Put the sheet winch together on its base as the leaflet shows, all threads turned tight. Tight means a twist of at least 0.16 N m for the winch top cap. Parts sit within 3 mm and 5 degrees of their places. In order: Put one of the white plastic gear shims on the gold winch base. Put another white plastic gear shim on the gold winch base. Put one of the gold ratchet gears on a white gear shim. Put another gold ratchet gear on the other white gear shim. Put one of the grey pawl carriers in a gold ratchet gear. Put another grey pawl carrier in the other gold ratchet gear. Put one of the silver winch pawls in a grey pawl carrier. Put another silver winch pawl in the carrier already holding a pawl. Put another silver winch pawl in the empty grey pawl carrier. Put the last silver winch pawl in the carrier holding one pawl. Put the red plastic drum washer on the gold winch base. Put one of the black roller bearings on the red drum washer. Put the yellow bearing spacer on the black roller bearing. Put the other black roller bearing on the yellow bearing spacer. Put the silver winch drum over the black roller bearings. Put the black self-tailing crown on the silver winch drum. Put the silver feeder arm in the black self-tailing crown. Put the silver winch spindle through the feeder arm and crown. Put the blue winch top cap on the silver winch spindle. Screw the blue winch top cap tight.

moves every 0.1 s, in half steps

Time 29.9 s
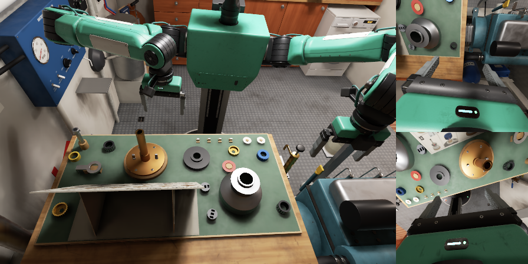C550 R479630381500600501400500507110e397583425 L601620333500600500600500493110e660573405

Re498478493 Le504476493
Re498478493 Le504476493
Re498478493 Le502476491
Re498478493 Le502476491
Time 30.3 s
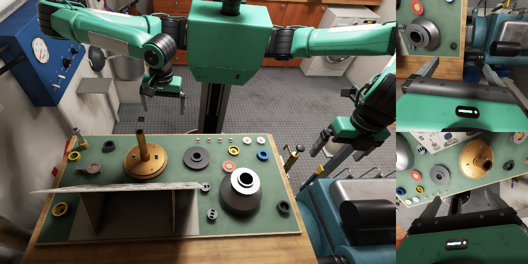C550 R479631381500600501400500507110e396577424 L601620333500600500600500493110e661567404

Re499476492 Le502474491
Re499474492 Le502474491
Re499476492 Le502474491
Re499478492 L500498503e499476492
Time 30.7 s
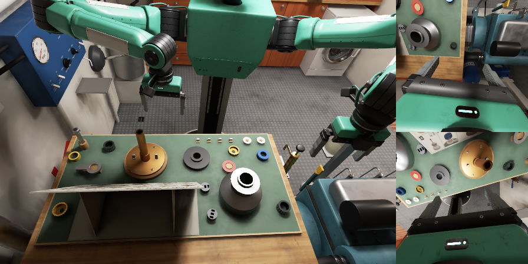C550 R479630381500600501400500507110e395572423 L601620333500600500600500493110e662561403

R500498500e501482493 Le498480493
Re501484493 L500496503e498484493
R500496503e501488493 Le498486493
Re502490494
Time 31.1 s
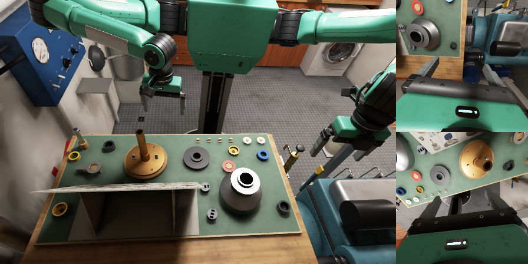C550 R479630381500600501400500507110e395568422 L601620333500600500600500493110e663557403

hold
hold
hold
hold
R500496503e501498496 Le497496495
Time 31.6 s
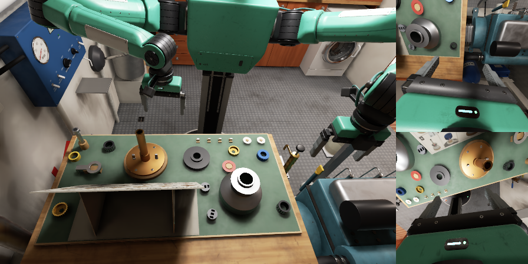C550 R479630381500600501400500507110e395567422 L601620333500600500600500493110e663556403

R500488503e500490497 L500488503
R499474502e501476498 L500474503e495476496
R500460503e501466498 L499458504e495466496
R500448503e501458498 L499448504e495458496
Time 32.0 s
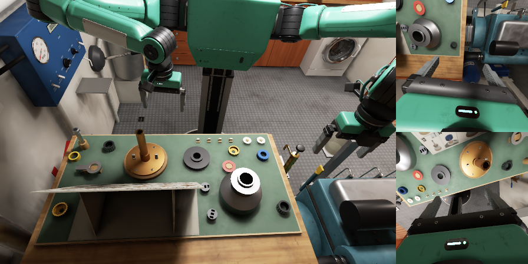C550 R479625381500600500400500507110e395562422 L601614333500600500600500493110e663551403

R499450504e501458498 L500450503e495458496
R500456503e503460497 L500454503e495460496
R500462503e503464497 L499460502e497464495
R502462501e501464496 L499462502e497464495
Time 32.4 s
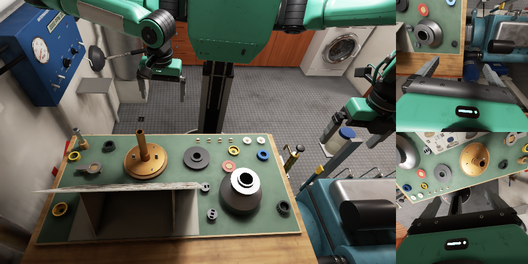C550 R479615381500600500400500507110e395553422 L601604333500600500600500493110e663542403

R500470503e502464494 L500470503e497464495
Le497478495
R500496503
R499498502
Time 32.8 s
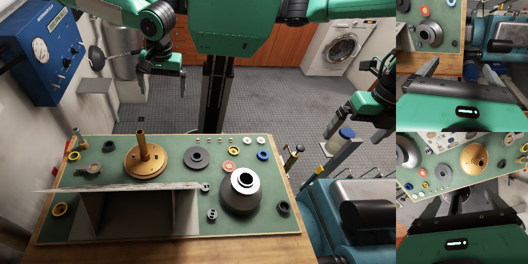C550 R479612381500600501400500507110e395548422 L601601333500600500600500493110e663537403

hold
hold
R517512507503502500460
R536528513508504499460
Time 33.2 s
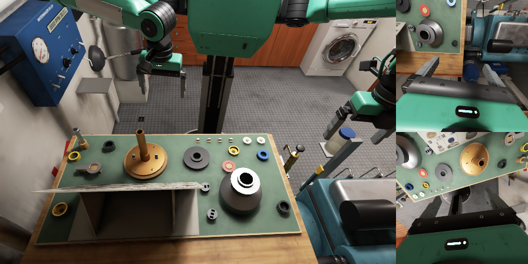C550 R480613381500600501400500508098e396548420 L601601333500600500600500493110e663537403

R555546516514508499460
R572558518515510498476
R578562520517510496500e558526434
R577562522517510496500e564528436
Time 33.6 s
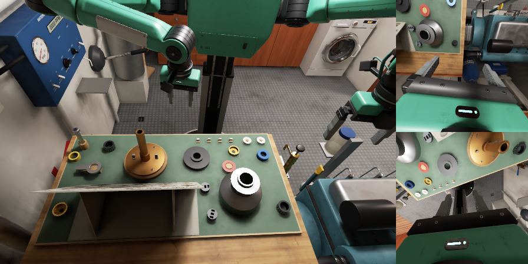C550 R495625384502599513401500514052e407553407 L601601333500600500600500493110e663537403

R578562523517510496500e568536437 L499496504
R578562523517510496500e563544443
R577562522517510496500e567550447
R577562522518510495500e564550455
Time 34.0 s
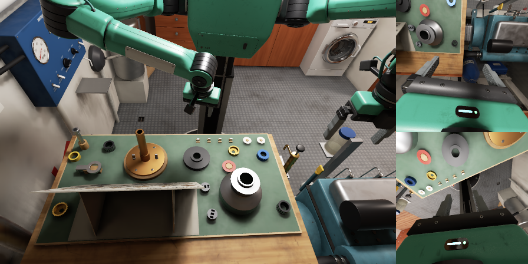C550 R512640389505596526402499522052e422561394 L601601333500600500600500493110e663537403

R577562522517510493500e564556460
R575562520515510495500
R578562520517510493500
R578562520517510493500
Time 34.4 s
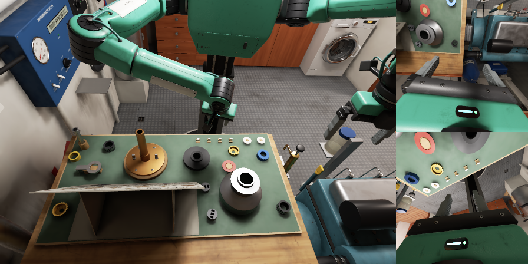C550 R530654393511592538404500529052e436574386 L601601333500600500600500493110e663536403

R578562520517510493500
R578564520517510493500
R578564520517510493500e563568492
R577560522515510492500
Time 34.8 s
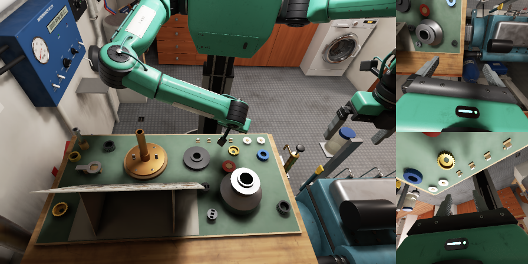C550 R548668397518585549407499536052e450590383 L601601333500600500600500493110e663537403

R577560522515510492500
R572556518515510492500
R555544513511508494500
R539530510507506495500
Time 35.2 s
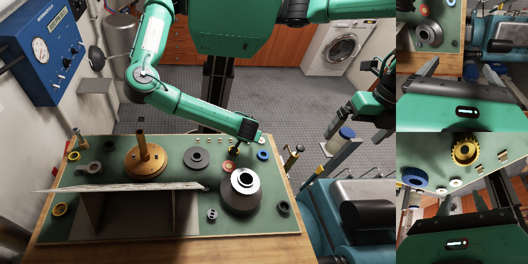C550 R564681401526578557409499542052e463605384 L601601333500600500600500493110e663537403

R519514506503504497500
hold
hold
hold
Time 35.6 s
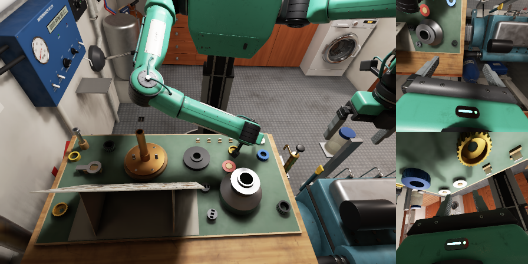C550 R566683402528577558410500544052e464607385 L601601333500600500600500493110e663537403

hold
hold
R497498503
R496496505
hold
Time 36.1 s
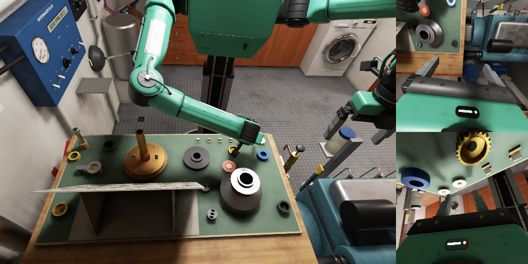C550 R566682402528577558410500544052e464607385 L601601333500600500600500493110e663537403

hold
hold
R502510504
R505522510
R507528514
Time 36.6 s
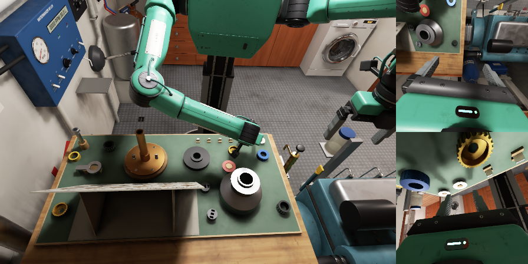C550 R567685402528577558410500544052e465609386 L601601333500600500600500493110e663537403

R505530512
R503526508
R502518504
R499508502
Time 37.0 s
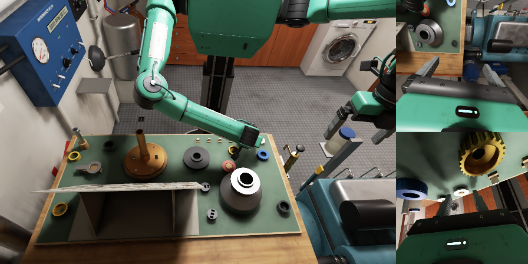C550 R568690404528577558410500544052e467612387 L601601333500600500600500493110e663537403

hold
hold
R497498503498500499478
hold
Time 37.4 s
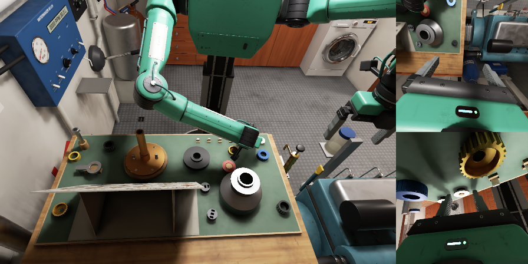C550 R568691404528577558410500544049e467613387 L601601333500600500600500493110e663537403

R499498502500500500500
hold
R499488502
R497470503500500500492
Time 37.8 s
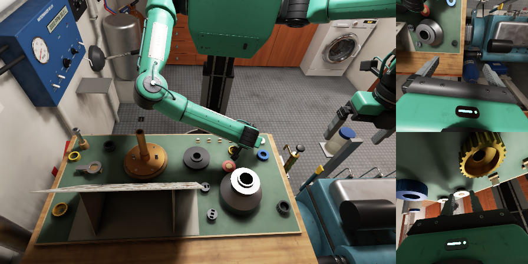C550 R568690404528577558410500544037e467612387 L601601333500600500600500493110e663537403

R481456510500502500500
R453452523500506500500e443464492
R429456533500508500500e419462498
R413464538500510500500e406466508
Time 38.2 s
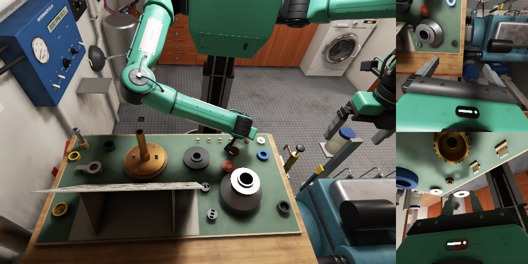C550 R559681408530577556412500547037e455605386 L601601333500600500600500493110e663537403

R408470542501512498500
R411472541501510498500
R411472541502510501500
R411470541502510501500
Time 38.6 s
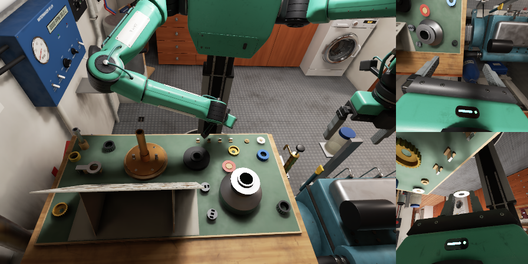C550 R539675416535577553416500555037e433598391 L601601333500600500600500493110e663537403

R409472537500512500500e402468545
R404476530500512500500e403466553
R403480519502510501500e406472562
R400484505502510501500e404474573
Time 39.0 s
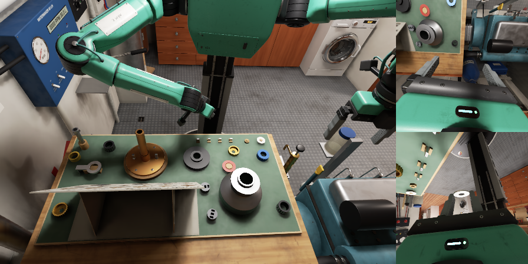C550 R521670422540577550421500562037e411591403 L601601333500600500600500493110e663537403

R400490492500512500500e412476580
R401496483500512500500e422476580
R403498477502510501500
R403500471500510500500
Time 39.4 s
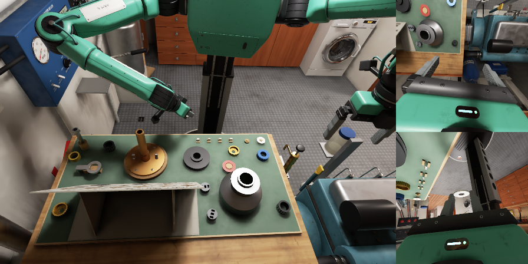C550 R496668418545577546428500569037e392586421 L601601333500600500600500493110e663537403

R403500471500510500500
R402500473502512501500
R405500472502512501500
R405498472499510502500e471484560
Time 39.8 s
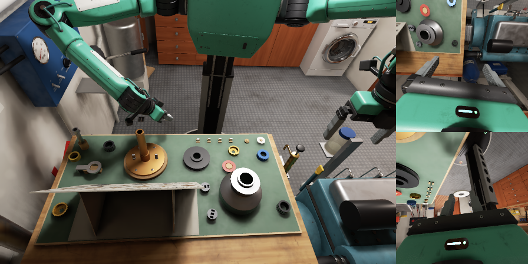C550 R477668413548576543434500575037e382583439 L601601333500600500600500493110e663537403

R407498469499510502500e479484548
R408500459500512500500e486490538
R419502447500512500500e494494516
R429502432500512500500
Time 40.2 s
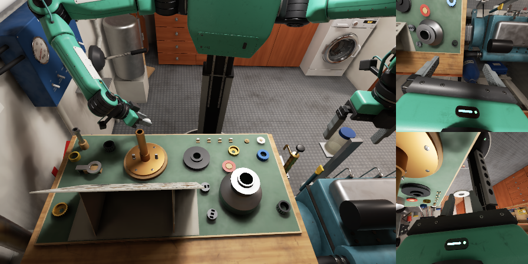C550 R454668402552576538441500581037e378580448 L600601333500600500600500493110e663537402

R441504422499512502500
R452504413499512502500
R461504408499512502500
R464504407500512500500e526506440
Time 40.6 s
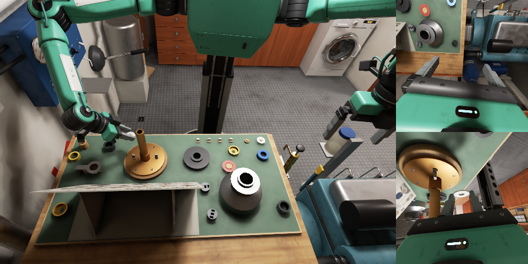C550 R444669386555576533448500585037e381582441 L600601333500600500600500493110e663537402

R483512416500512500500
R517522438499510502500
R539526468499508502500
R542520497
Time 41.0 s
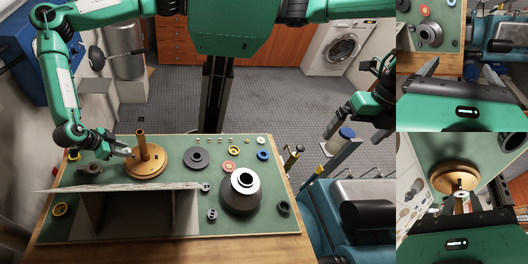C550 R444674369558576529456500590037e386585431 L600601333500600500600500493110e663537403

R533512511
R515504510
hold
hold
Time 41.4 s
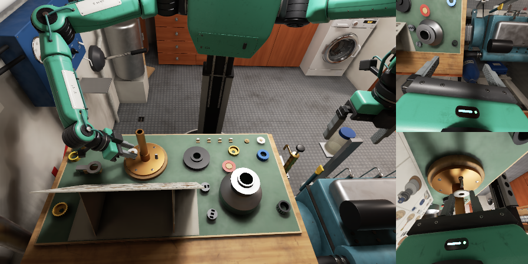C550 R448676370558577528456500590037e387586430 L601601333500600500600500493110e663537403

R502498501
hold
hold
R503498503
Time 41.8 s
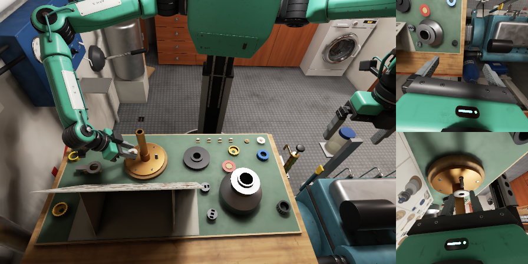C550 R448676370558576528456500590037e387586430 L601601333500600500600500493110e663537403

R505498504
R503498503
hold
hold
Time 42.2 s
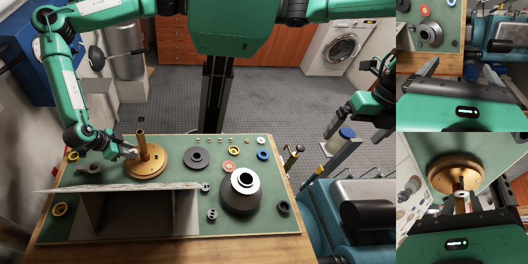C550 R448676370558576528456500590037e387586430 L601601333500600500600500493110e663537403

R499508504
R498518509
R499516507
R499512504
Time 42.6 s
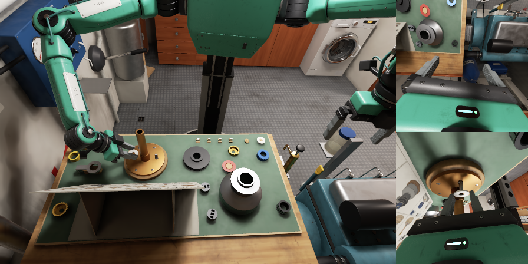C550 R448679371558576528456500590037e387587430 L600601333500600500600500493110e663537403

R500512503
R500512503
R502514501
R502516501
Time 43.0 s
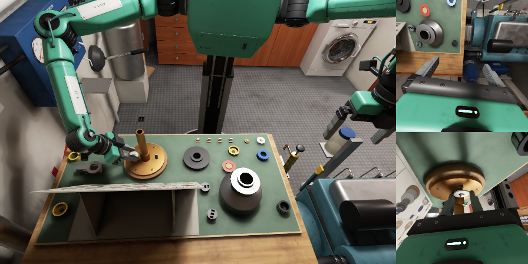C550 R448682371558576528456500590037e388589429 L601601333500600500600500493110e663537403

R500518503
R500516503
R502508501
hold
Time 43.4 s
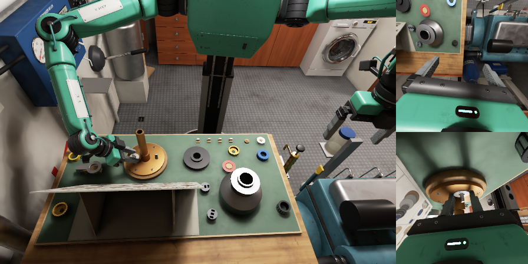C550 R448685371558576528456500590037e389591428 L600601333500600500600500493110e663537403

R500498503
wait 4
R499500502
hold
hold
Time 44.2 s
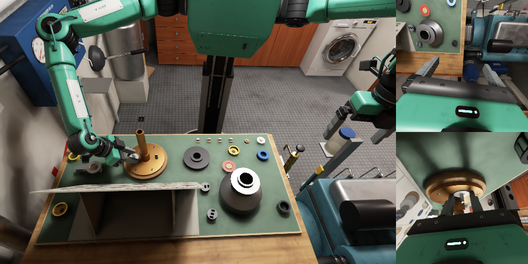C550 R448686371558576528456500590037e389591428 L601601333500600500600500493110e663537403

hold
R502498501500500500510
R500494500500500500508 L500502506500500500460
R490480496 L498516520506496500460
